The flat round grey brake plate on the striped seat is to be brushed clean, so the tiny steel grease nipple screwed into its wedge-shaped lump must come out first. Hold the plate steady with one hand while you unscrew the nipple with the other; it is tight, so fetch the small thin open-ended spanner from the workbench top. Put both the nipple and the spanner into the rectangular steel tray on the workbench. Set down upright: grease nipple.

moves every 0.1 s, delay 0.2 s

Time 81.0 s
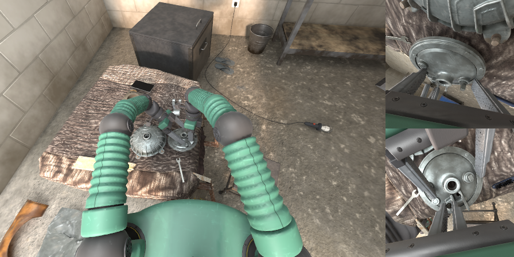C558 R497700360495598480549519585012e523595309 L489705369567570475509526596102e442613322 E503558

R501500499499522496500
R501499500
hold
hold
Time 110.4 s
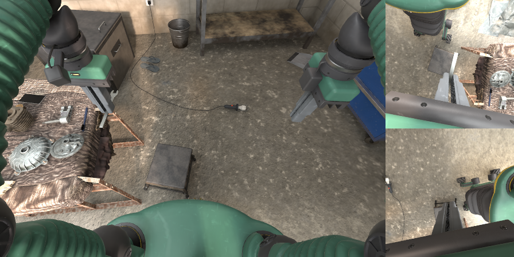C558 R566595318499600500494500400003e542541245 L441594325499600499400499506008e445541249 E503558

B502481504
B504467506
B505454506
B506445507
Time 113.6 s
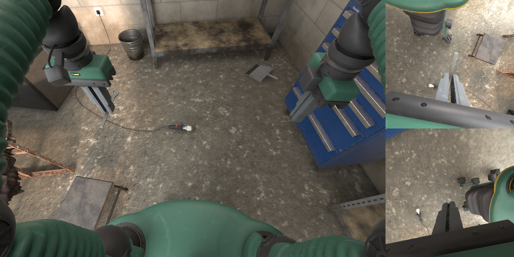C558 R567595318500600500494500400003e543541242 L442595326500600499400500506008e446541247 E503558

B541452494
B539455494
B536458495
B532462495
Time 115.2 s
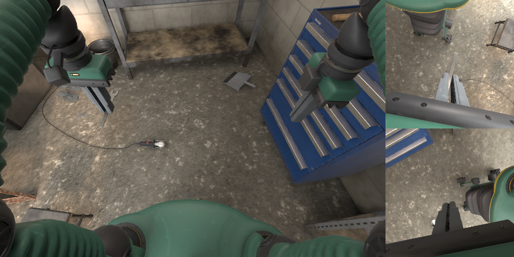C558 R566595318500600500494500400003e546541245 L442595326500600500400500506008e449541250 E503558

hold
hold
hold
B504499500
B511497500
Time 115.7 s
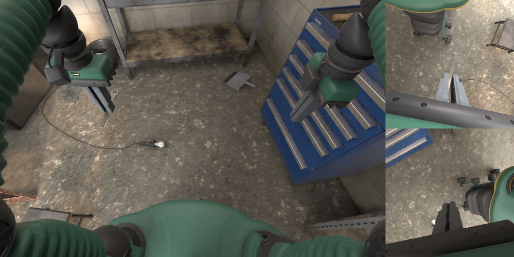C558 R567595318500600500494500400003e546541245 L442595326500600499400500506008e449541250 E503558

B518495500
B525494501
B531493501
B537491501
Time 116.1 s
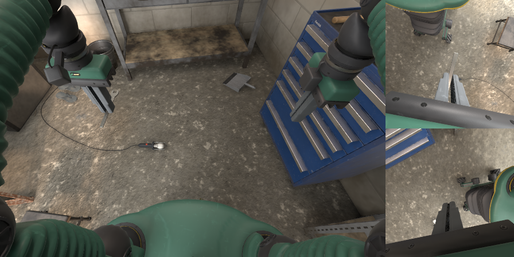C558 R567595319500600500494500400003e546541244 L442595326500600500400500506008e449541249 E503558

B543489501
B549487501
B554486501
B558486502
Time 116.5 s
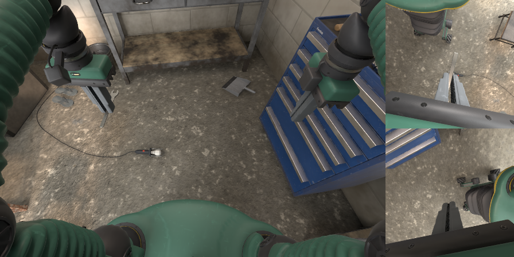C558 R567595319500600500494500400003e546541243 L442595326500600500400500506008e448541248 E503558

B561485502
B564484501
B566483501
B568483502
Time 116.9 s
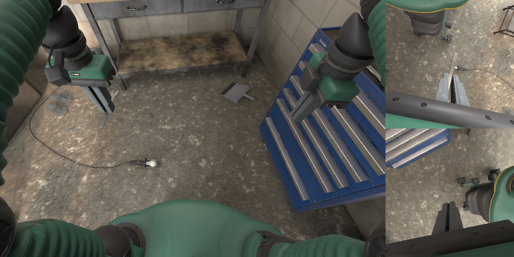C558 R567595319500600500494500400003e547541245 L442595326500600500400500506008e449541250 E503558

B569483502
B569483502
B568483502
B567483501
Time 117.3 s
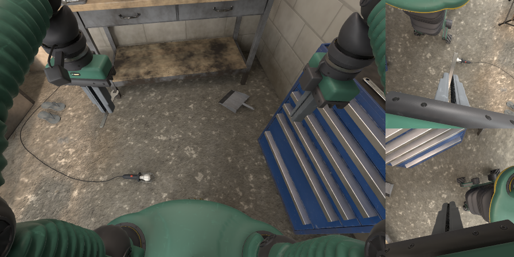C558 R567595318500600500494500400003e545541241 L442595326500600499400500506008e447541246 E503558

B565483501
B562484502
B559485502
B555486501
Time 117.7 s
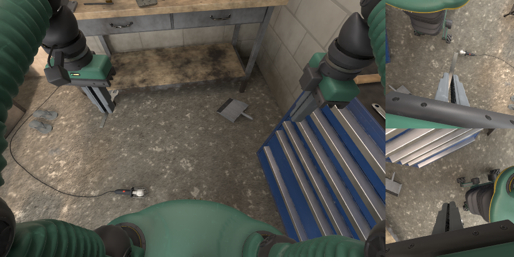C558 R567595318500600500494500400003e545541241 L442595325500600499400500506008e448541246 E503558

B550488501
B544489501
B539490501
B533492501
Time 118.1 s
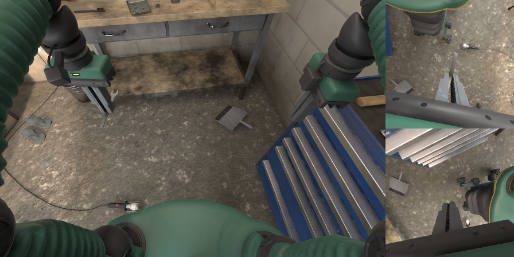C558 R567595318500600499494499400003e545541242 L442595325500600499400500506008e447541246 E503558

B526494501
B519495500
B513496500
hold
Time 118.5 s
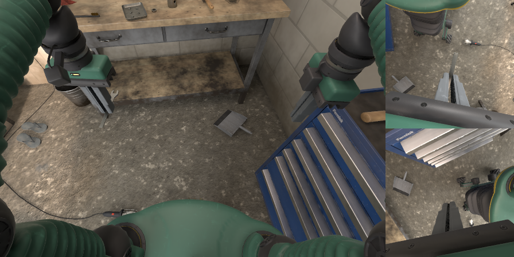C558 R567595318500600499494499400003e545541243 L442595325500600499400500506008e448541248 E503558

B503500501
B507501502
B514501504
B520501507
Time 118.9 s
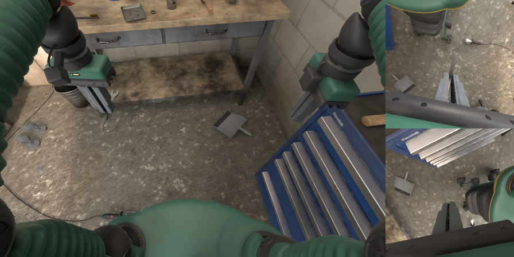C558 R567595319500600500494500400003e546541246 L442594326500600500400500506008e448541250 E503558

B526502509
B532503511
B538503512
B543503514
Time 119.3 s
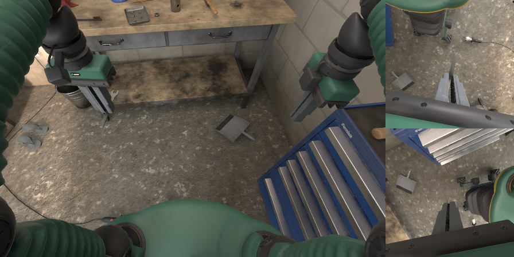C558 R567595319500600500494500400003e546541243 L442595326500600500400500506008e449541248 E503558

B547504516
B552504518
B556504519
B560505520
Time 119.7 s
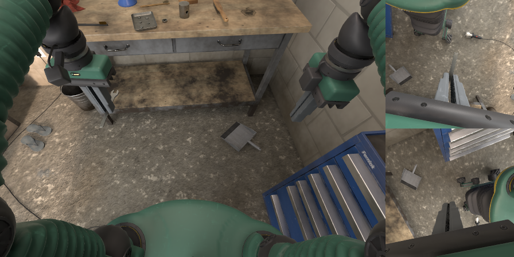C558 R567595319500600500494500400003e546541245 L442595326500600500400500506008e448541250 E503558

B564506521
B566506522
B568506523
B570506523
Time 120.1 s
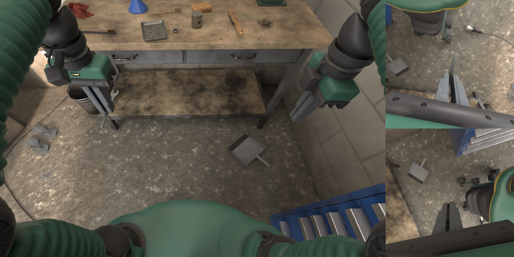C558 R567595319500600500494500400003e546541245 L442595326500600500400500506008e448541250 E503558

B572506524
B572506524
B572506524
B572506524
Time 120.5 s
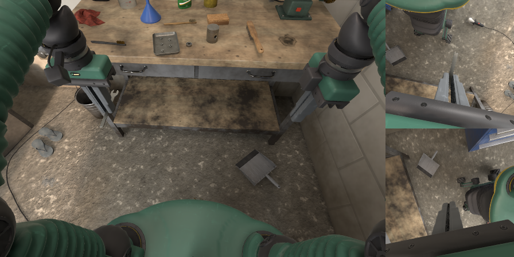C558 R567595318500600500494500400003e546541245 L442595326500600499400500506008e448541249 E503558

B571506524
B569506523
B567506522
B565506522
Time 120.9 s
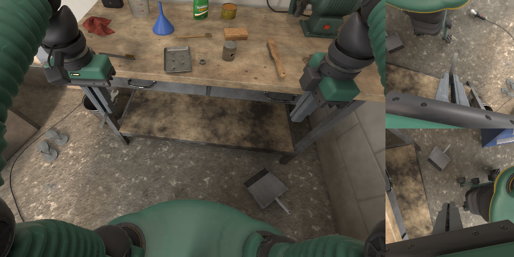C558 R567595318500600500494500400003e546541240 L442595325500600499400500506008e449541246 E503558

B562505521
B559505520
B555505518
B550504516
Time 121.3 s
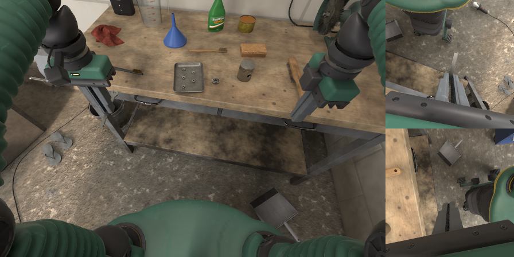C558 R567595318500600499494499400003e546541241 L442595325500600499400500506008e449541246 E503558

B545503515
B540503514
B535503512
B529502510
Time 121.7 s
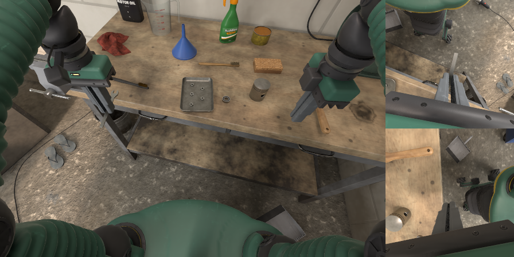C558 R567595318500600499494499400003e546541242 L442595325500600499400500506008e449541247 E503558

B523502508
B517501506
B512501503
hold
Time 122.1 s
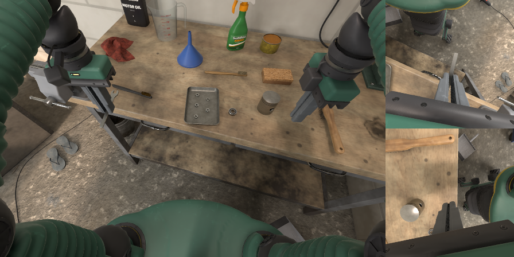C558 R567595318500600499494499400003e546541243 L442595325500600499400500506008e449541248 E503558

hold
hold
hold
hold
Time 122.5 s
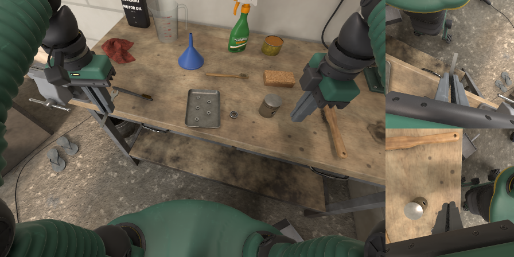C558 R567595318500600500494500400003e546541244 L442595325500600499400500506008e449541249 E503558

L515501505
L530503510
L542506514
L547507516
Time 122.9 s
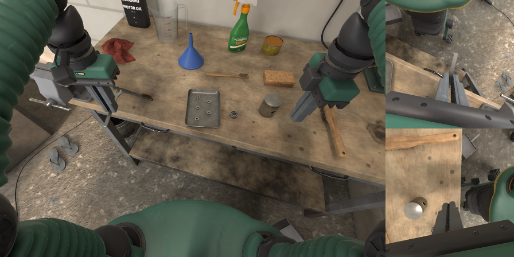C558 R567595318500600500494500400003e546541245 L448596328500600499400500506008e450541251 E503558

L550507516
L550507516501501499500
L550507516
L549507516
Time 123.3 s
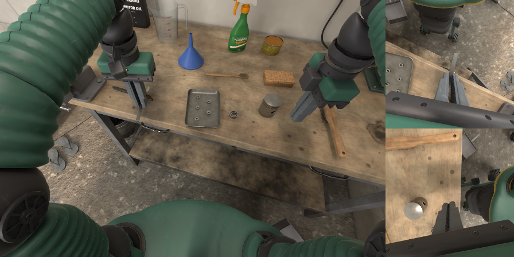C558 R567595318500600500494500400003e546541245 L466599334499600499400499506008e453542257 E503558

L549507517
L549507517
L549507517501501499500
L548508516
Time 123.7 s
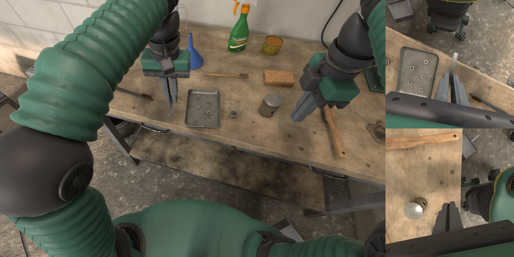C558 R567595318500600500494500400003e546541245 L486602341500600499400500506008e459545267 E503558

L546513515
L540520514
L525528509
L510531504
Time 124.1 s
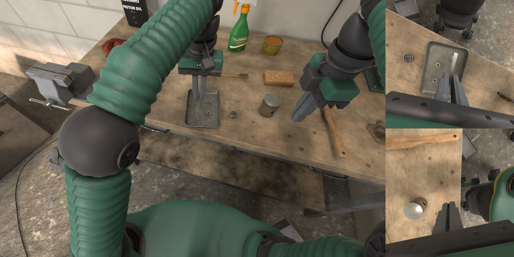C558 R567595318500600500494500400003e546541244 L506607348500600500400500507008e469552279 E503558

L501520500
hold
L499498499500501500500
L499498499
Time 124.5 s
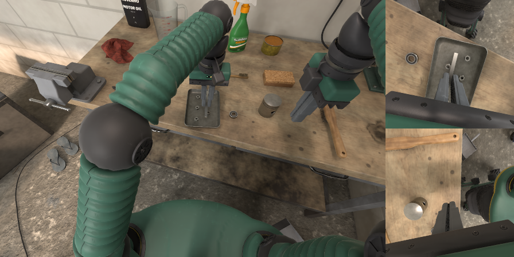C558 R567595318500600500494500400003e546541244 L511618350500600500400500507008e472554282 E503558

hold
L498501500
L497505500
L496509501501499500500
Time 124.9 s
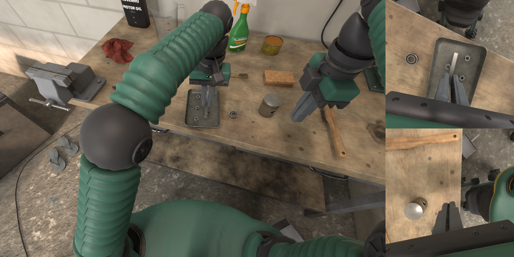C558 R567595318500600500494500400003e546541244 L511618350500600500400500508008e472555282 E503558

L496511501
L497510500
L499508500
L500505500
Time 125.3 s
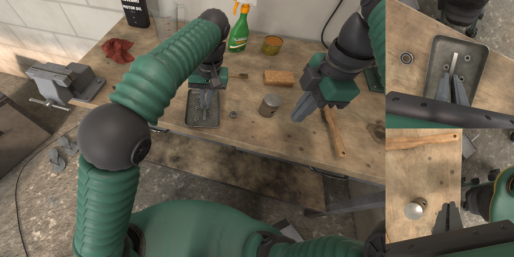C558 R567595318500600500494500400003e546541244 L510622350500600500400500507008e472554282 E503558

L499504499
hold
L499501499
L499501499500500500510
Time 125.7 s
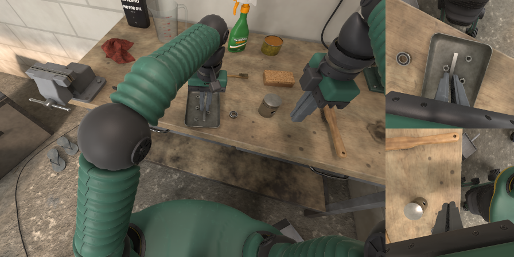C558 R567595318500600500494500400003e546541244 L510625350500600500400500507008e472554282 E503558

L499501499500500500505
hold
hold
hold
